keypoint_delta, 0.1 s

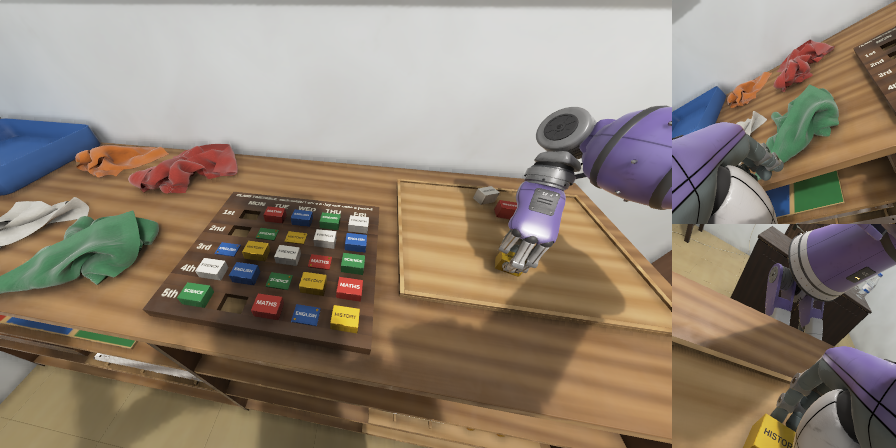R 339 367 285, 0 100 0, -50 0 -86, 30, tips 15 24 125, 24 68 126, 6 70 125, -10 40 66. L -499 217 17, 0 100 0, 18 0 -98, 96, tips 15 12 123, 21 -106 124, 4 -106 125, -13 -107 122. Base. Head -10 44. Camera 1210, 0 70 72, 100 0 0

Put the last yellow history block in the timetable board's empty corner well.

R500505500491500484509500515t500504500i500495500m500495500r500500500 L500500500i500500500 B500500500
